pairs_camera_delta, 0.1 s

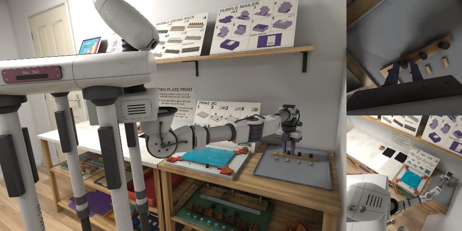R 609 190 1137, 14 95 28, 66 12 -74, 29. Base. Camera 1326, -7 -97 -23

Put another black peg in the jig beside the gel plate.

position x=+0 y=+0 z=+0 grip=-29 | base forward=+0 left=+0 turn_left=+0.0
